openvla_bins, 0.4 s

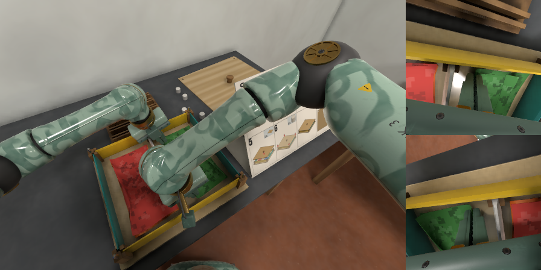R -26 164 492, 21 49 84, -82 56 -11, 2. L -141 17 607, 22 49 85, 82 -56 11, 3. Base. Head 0 52. Camera 517, 0 -62 -79

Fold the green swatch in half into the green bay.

134 121 124 126 127 129 3 133 121 124 126 126 132 11 128 128 128 128 128
